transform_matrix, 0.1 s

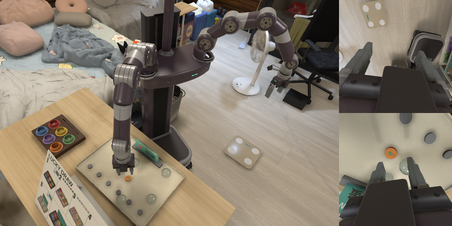R 416 -460 62, 0 0 -100, -38 -92 0, 48. L 399 503 193, 0 0 -100, 0 -100 0, 94. Base. Camera 933 -576 1023, -58 37 -73, 48 87 7
right matrix: 0.924 -0.382 -0.004 0.416 -0.382 -0.924 -0.004 -0.460 -0.002 0.005 -1.000 0.062; gripper: 0.048
left matrix: 1.000 0.000 -0.002 0.399 0.000 -1.000 0.000 0.503 -0.002 0.000 -1.000 0.193; gripper: 0.094
base: 0.000 0.000 0.000

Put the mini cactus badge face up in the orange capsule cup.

right matrix: 0.925 -0.380 0.003 0.427 -0.380 -0.925 0.001 -0.453 0.002 -0.002 -1.000 0.054
left matrix: 1.000 0.000 -0.001 0.398 0.000 -1.000 -0.001 0.503 -0.001 0.001 -1.000 0.193
